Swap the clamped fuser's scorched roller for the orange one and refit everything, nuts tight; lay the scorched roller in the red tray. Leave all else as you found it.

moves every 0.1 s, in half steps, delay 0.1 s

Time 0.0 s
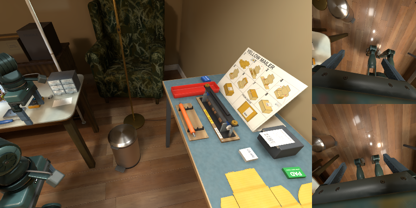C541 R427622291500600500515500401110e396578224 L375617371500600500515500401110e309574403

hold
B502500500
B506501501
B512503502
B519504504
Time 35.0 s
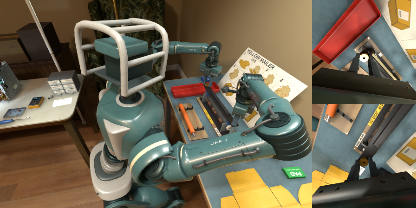C541 R586644379500600500537500593025e568576307 L572643453501600501584500446024e503596481

R500500500500390500500e511520494 L500500500500390500500
R500500500500390500500 L500500500497390499500
R501500502500390500500 L500500500497390499500
R501500502500390500500 L500500500500388500500
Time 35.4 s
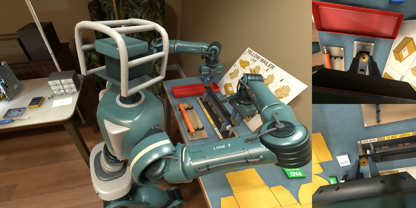C541 R586644379500600500456500590025e571581306 L572643453501600500596499527024e502595481

R500500500500390500500e510518497 L500500500500388500500e498484496
R500500500500390500500 L500500500500390500500
R500500500500390500500 L500500500500390500500
R500500500500390500500 L500500500499388498500
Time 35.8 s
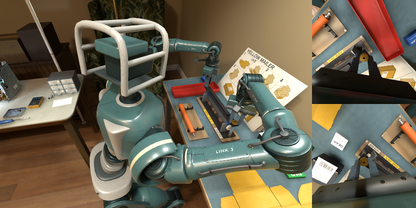C541 R586644379500600500407500538025e573585305 L572643453500600501553499584024e502592480

R500500500500390500500e505514497 L500500500499388498500e495486496
R500500500500390500500 L500500500497390499500
R500500500500390500500 L499500498498390501500
R500500500500390500500 L499500498498390501500
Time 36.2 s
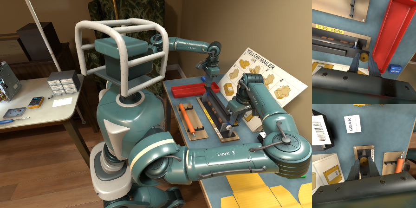C541 R586644379500600500410500457025e574589305 L572643453501600501473499596024e501590479

R500500500500390500500e504512500 L499500498499388498500e496482493
R500500500500390500500 L499500498499388498500
R500500500500390500500 L499500498497390499500
R500500500501390502500 L501500497498390501500
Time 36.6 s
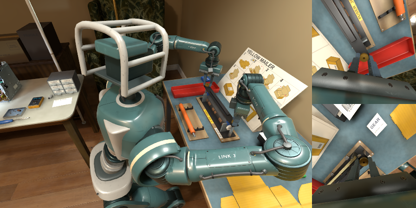C541 R587644379500600500471500404025e575592305 L572643453501600501410500544024e501587478

R500500500500390500500e504510498 L501500497498390501500
R500500500500390500500 L502500499497390499500
R500498500500390500500 L502496499497388499500e497480490
R502496499500398500500 L501494497499396498500
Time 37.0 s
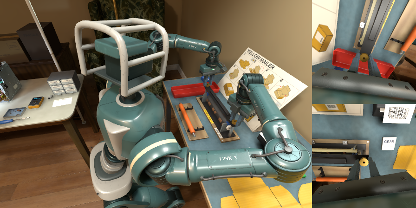C541 R586644379500600500551500414025e577595305 L572643453500600501407501463024e501584477

R502496499500436500500 L501494497500436500500
R500498500500478500500 L501498497500478500500
hold
L499500503
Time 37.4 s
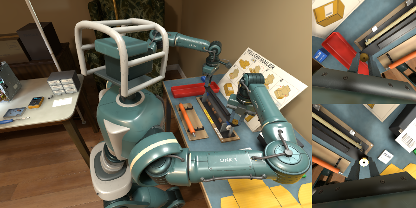C541 R587643379500600500586500448025e577597305 L573643453500600501436501423024e501581475

hold
hold
R496484500500508500500 L496486500500514500500
R490472498500522500500 L491474500500530500500
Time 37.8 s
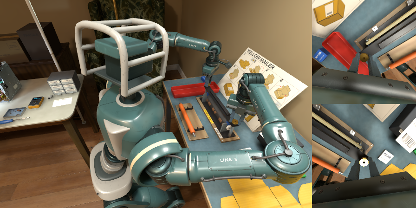C541 R587643379500600500586500448025e577597305 L572643453500600501436501423024e501581475

R478480493500550500500e493478495 L483480498500558500500
R470496491500574500500e493482486 L478496498500582500500
R465502489500586500500e493484486 L474504498500592500500
R461504491500590500500e493484486 L474502498500596500500
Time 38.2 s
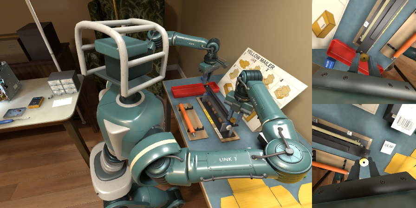C541 R582640378500600500562500422025e576593303 L569639453501600501411501455024e498581477

R463502490500590500500e492482489 L473502496500598500500
R463504490500590500500e492482489 L474502498503598501500
R463504490500592500500e492482489 L474502498503598501500
R463502490500592500500e490480489 L474502498500596500500
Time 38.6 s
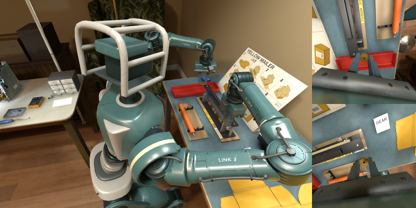C541 R574641376501600500500500400025e574589301 L563640452501600501404500527024e494584482

R463502490501590502500e489480488 L472502499500596500500
R461504491502590499500e488478490 L472502499500598500500
R462504488502592499500e487478493 L474502498501598502500
R463510490500590500500e489480492 L474504498501598502500
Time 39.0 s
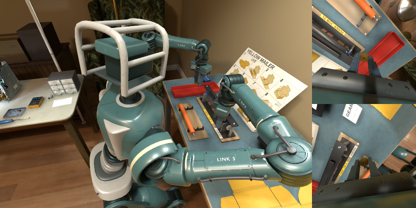C541 R566641374501600500436501423025e572585299 L557640452501600500447500585024e489588485

R466536491501584502500e495490498 L473502496500598500500
R471564493500572500500 L472502499500598500500
R484584495500544500500 L474502498500598500500
R495592498500518500500 L474502498500598500500e481510510
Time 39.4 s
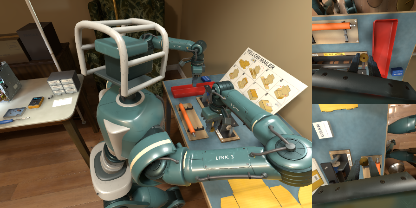C541 R558649371501600500403501474025e571583298 L551641452500600500518500598024e486591488

R500586500500506500500 L474502498502596499500e481510510
R500570500 L474506498502596499500e482512509
R500550500 L474526498500596500500e483520511
R500532500 L476548497500588500500
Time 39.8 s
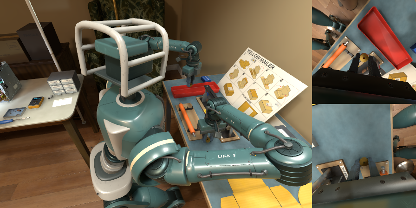C541 R557667371500600500401500483025e574590302 L546641451501600500580499561024e481594491

R500514500 L484576499500560500500
L493596499500528500500
R500504500 L497596499500510500500
L500582500
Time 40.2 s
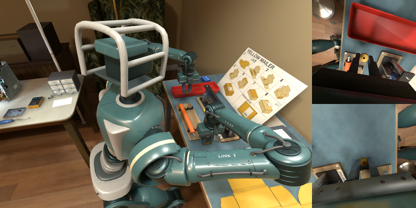C541 R557671371501600500402501483025e575592302 L542657451501600500598499519024e479602493

L501558502500500500500e504518503
L500536500e503508501
L500516500e504500498
Le500500500
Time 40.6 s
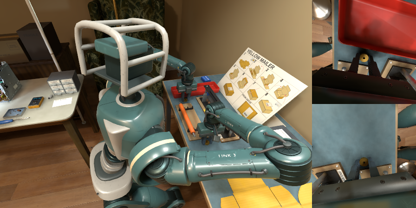C541 R557671371501600500402501483025e575592302 L542670451501600500598499517025e480606494

hold
hold
R500500500 L500500500
hold
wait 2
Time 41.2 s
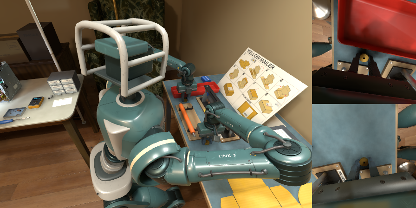C541 R557671371501600500402501483025e575592302 L542670451501600500598499517024e480606494

R500500500500500500510 L500500500500500500510
R500500500500500500508 L500500500500500500509
hold
hold
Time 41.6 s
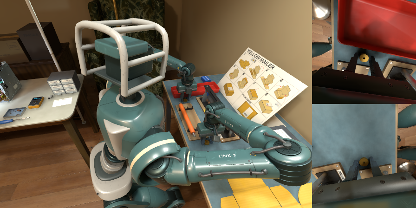C541 R557671371501600500402501483033e575592302 L542671451501600500598499517033e480606494

R500492500 L500492500
R500474500 L500472500
R500450500 L500446500500502500500
R500424500 L503422501500506500500
R499408503 L508410507500520500500
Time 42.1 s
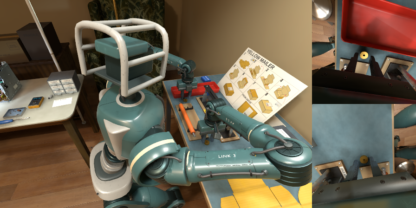C541 R557665371501600500402501483033e574589301 L542664451501600500599499517033e480604494

R505402513e480458497 L522418516500550500500
R513410529e483460516 L535436524503576501487e519476488
R523426553e493470542 L541458531503590501500e524484490
R534448573e499482564 L542472532501594502500e525494491
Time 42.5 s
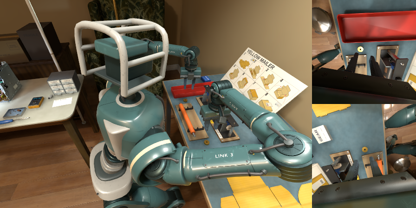C541 R559645374501600500401501483033e570581301 L547647454501600500598499482033e481598492

R541474587501500502500e503494580 L542480532500594500500e527500491
R544492592501498502491 L543480530500594500500e528502490
R546498591 L543478530502592499500e527498488
R545500589500500500500 L536480526502584499500
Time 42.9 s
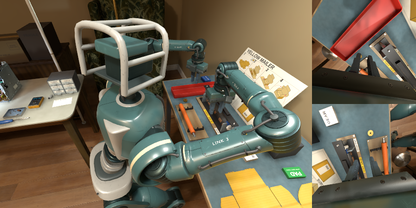C541 R567637392500600500402500482033e570579317 L556641461500600500563500423020e487598490

R542502589 L526484520500564500500
R537502580 L518492513500542500500
R529502559 L508496507
R520504537 L501498502502504499500
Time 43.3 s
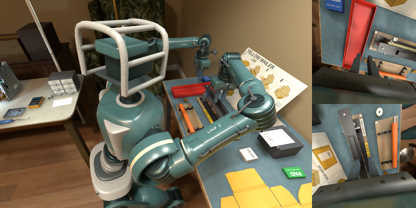C541 R577637411499600500402499482024e569583337 L562638465500600500519500402020e492598488

R511502517
L500500500500500500500
hold
hold
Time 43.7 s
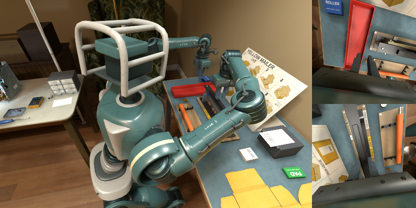C541 R579637416500600500402500482024e567584342 L562638465500600500517500402020e492598488

R503516501
R504532503499500498500
R504538503
R501532502
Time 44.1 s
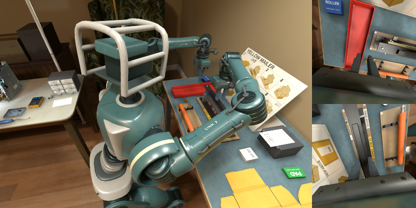C541 R580641416500600500402500482024e568586342 L562638465500600500517500402020e492598488

R500520500
hold
hold
R500498500500500500485
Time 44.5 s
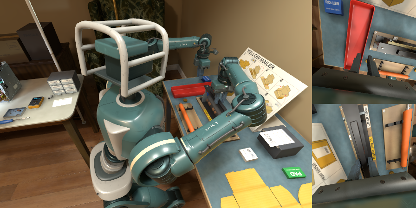C541 R580646416501600499402501482024e569588342 L562638465500600500517500402020e492598488

hold
hold
R500500500
hold
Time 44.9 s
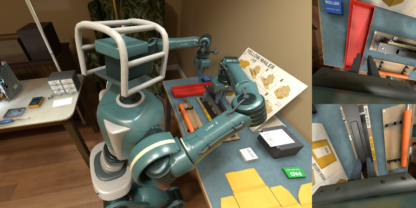C541 R580645416501600499402501482015e569588342 L562638465500600500517500402020e492598488

R500500500500500500493
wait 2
R497478499
R489458497
R455464492
R423488486e492470481
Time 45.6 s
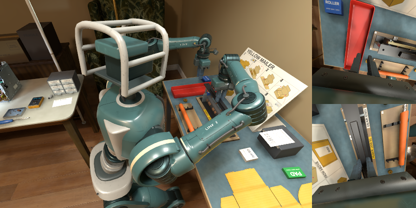C541 R579641416501600500402501482015e568586342 L562638465500600500517500402020e492598488

R420526485e499484485
R440564489e506508495
R468592494
R490602498
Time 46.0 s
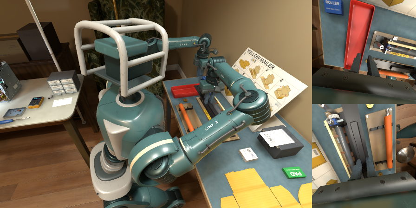C541 R563646413501600500402501482015e568583339 L562638465500600500517500402020e492598488

R500594500
R502580499
R500556500
R500534500
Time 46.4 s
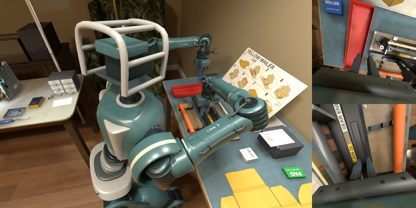C541 R562666413500600500402500482015e571592341 L562638465500600500517500402020e492598488

R500516500
hold
R500504500
hold
R500500500
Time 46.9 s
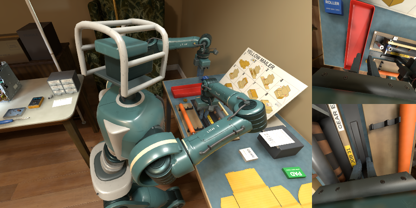C541 R562670413500600500402500482015e571594342 L562638465500600500517500402020e492598488

hold
hold
L500500500
R500500500500500500510
R500500500500500500506
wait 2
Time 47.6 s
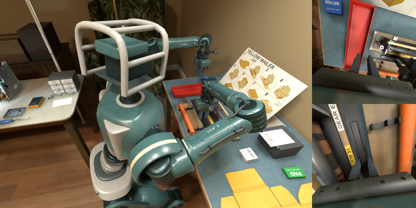C541 R562670413500600500402500482021e571594342 L562638465500600500517500402020e492598488

hold
R500484500
R500464500
R500438500
R500416500
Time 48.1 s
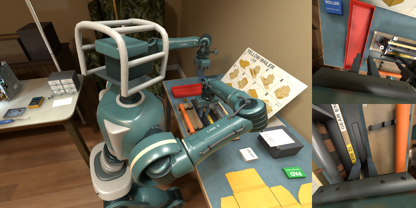C541 R562665413500600500402500482021e571593341 L562638465500600500517500402020e492598488

R503404494500492500500
R510404488500480500500
R524428472500454500500
R537456458498426501500 L502500499
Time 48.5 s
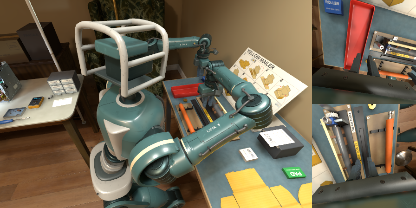C541 R564645411501600500404501471021e569585337 L562638465500600500517500402020e492598488

R544482450498414501500e517508450 L509502486
R546496449500410500500 L517502468
R547500448499410498500 L524504456
R546500446499410498500 L529504448
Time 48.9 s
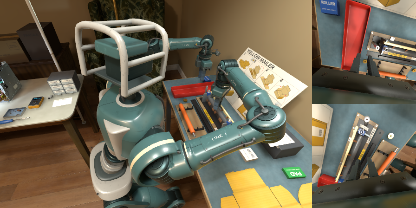C541 R573641400501600500441501419021e573586327 L565638461500600500517500402020e494597486

R544500450500412500500 L532506445
R541500454500418500500 L531506443
R532502463499434498500e505510466 L527504452
R525500474499452498500 L521502462
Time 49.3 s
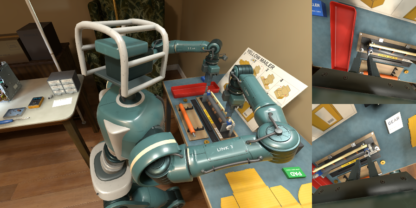C541 R583641390502600501500501400021e576591315 L572639449500600500517500402020e503597481

R513500486497472499500 L511502478
R504500495
R500500500500498500500 L500500500
hold
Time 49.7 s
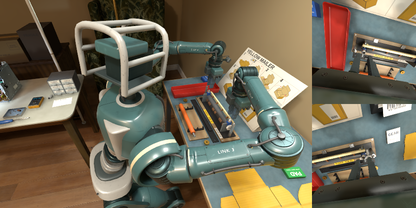C541 R585641387502600500518500402021e576592312 L574640445500600500518500402020e507597478

L500500500
R501512502 L501514502
R501528502499502503500 L503532501
R501538502 L504542500501500502500
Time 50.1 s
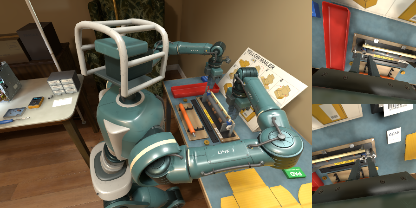C541 R585643387502600501518501402021e576593312 L574642445500600500517500402020e507597478

R501540502 L503542501
R500536500 L500538500
R500530500 L500534500
R500518500 L500522500
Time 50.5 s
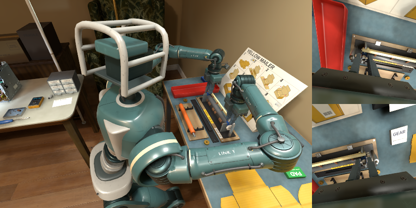C541 R585651387501600500517500402021e577597312 L574650445499600501517501402020e508601479

R500508500
hold
hold
R500498500500500500488 L501498502500500500489
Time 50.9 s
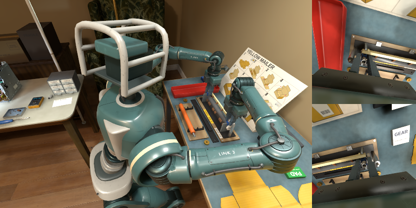C541 R585653387501600501517500401021e578598312 L574652445499600500517501402020e508603479

hold
L500500500
R500500500
hold
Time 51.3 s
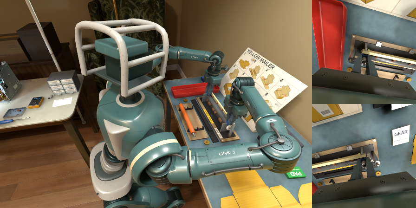C541 R585653387501600501517500401014e578598312 L574652445499600500517501402013e508602479

L500500500500500500496
L500500500500500500505
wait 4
R499478498 L500478500e498482496
R492458497 L493458499
R460462492 L460460492
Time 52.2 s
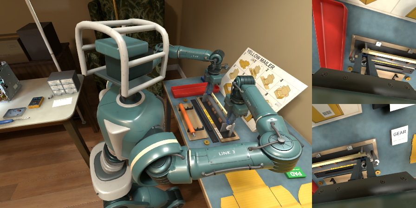C541 R585649387501600501517501401014e578597312 L574649445499600500517501402013e507601479

R424480481e492476481 L425478490
R408496467498498501500 L402494499
R406510454 L394510508
R406522450 L392520514
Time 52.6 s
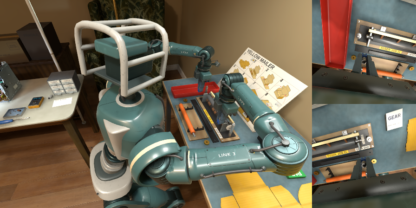C541 R569646382501600500518500402014e576593308 L557645445500600501517501402013e498598485

R409528446 L394526517
R420546451e499508471 L406546518
R437564461500500500500e502514486 L424566515
R460576476e508526498 L455578508
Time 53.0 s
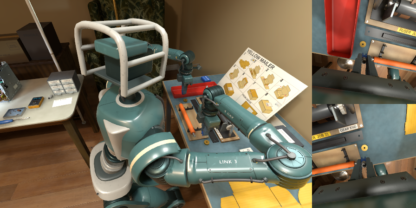C541 R550654371501600500518500402014e575594301 L536654448500600501517501402013e479603494

R484576490 L481576503500500500500
R497558499 L496558502
R500536500 L498538501
R500518500 L500518500
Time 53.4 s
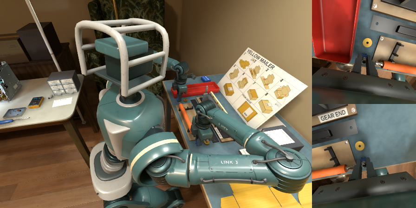C541 R547668369500600500518500402014e577600301 L532668449500600500517500401013e473610496

hold
hold
R500500500 L500500500
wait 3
R501500502500500500510 L500500500500500500510
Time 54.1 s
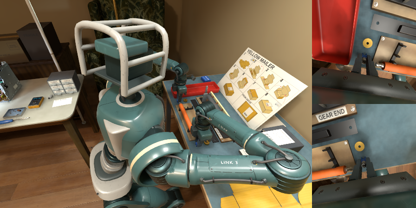C541 R547669369501600501518500402014e577601302 L532669449500600500517500401013e473611496

R501500502500500500506 L500500500500500500506
R500500500
hold
hold
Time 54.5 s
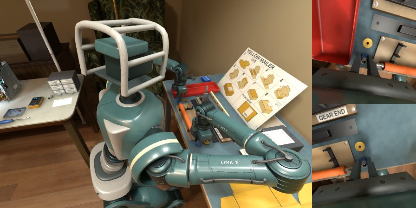C541 R547669369500600501518500402020e578601302 L532669449500600500517500401019e473611496

R500482500 L500484500
R500460500 L500460500
R501432502500504500500 L501434502500494500500
R503412505500508500500 L503416501500486500500
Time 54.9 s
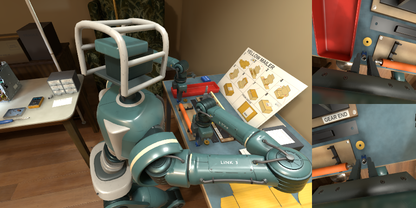C541 R547663369501600500518500402020e577599301 L531663449500600500518500402019e473609496

R519414524500524500500e487452509 L506426503500460500500
R537428548500544500497e491456530 L513452507500430500514
R552454570501562502500e495470550 L516476510500412500500
R561482581501574502500e499482562 L516490510500408500500
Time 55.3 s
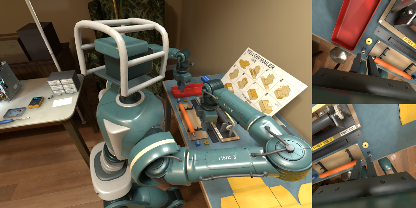C541 R552646377501600500493500400017e574589303 L534649450500600500554500416025e474604495

R564498584500578500500 L515494510499408498500
R565500586501580497500 L515492510499408498500e503486496
R565502586502580499500 L515492510500410500500e504484495
R567502585502580499500 L515494508500416500500
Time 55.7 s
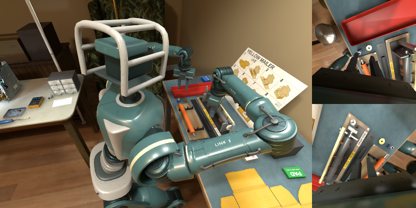C541 R566644395500600500438500421017e574586318 L537647452500600501595500470033e475602495

R566502583502578499500 L513496507499432498500
R561502581502574499500 L507496505499450498500
R550502564500560500500 L504498503500472500500
R538504546499544498500 L503500501500490500500
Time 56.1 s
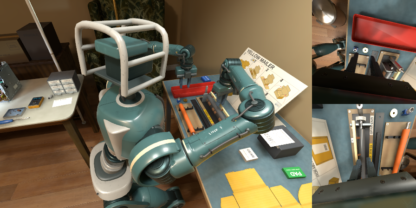C541 R580644412499600500406499467017e571588336 L539646454501600500599499516033e476600494

R521504527501526497500
R507502510
hold
hold
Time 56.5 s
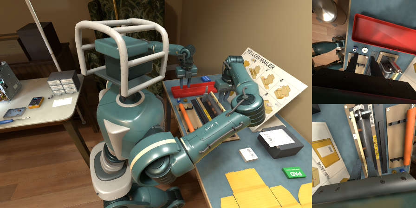C541 R584645417500600500401500483017e569589343 L539646454501600500598499518033e476600494

R503520501
R503538501499500498500
R502542499 L500500500
R500534500
